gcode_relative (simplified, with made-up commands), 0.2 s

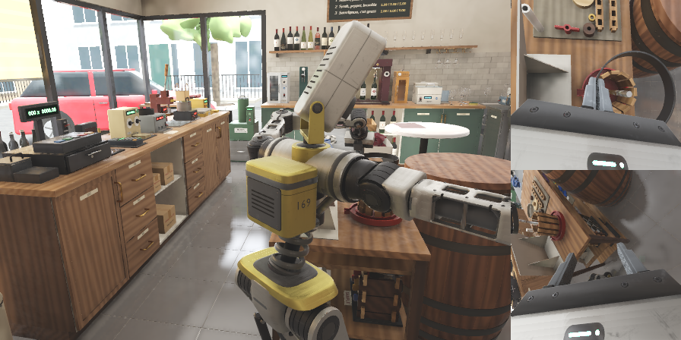R 446 -382 251, 42 55 -72, 16 -83 -54, 75. L 593 251 272, 49 27 -83, 48 -88 0, 3. Base. Camera -631 -659 645, 57 77 -28, 80 -60 -2

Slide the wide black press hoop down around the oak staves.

T1 G91 G1 X33.9 Y29.6 Z-23.3 A8.7 B-6.1 C-2.6 S65.0
T2 G91 G1 X-0.4 Y0.2 Z-30.7 A0.0 B0.0 C0.0 S0.0
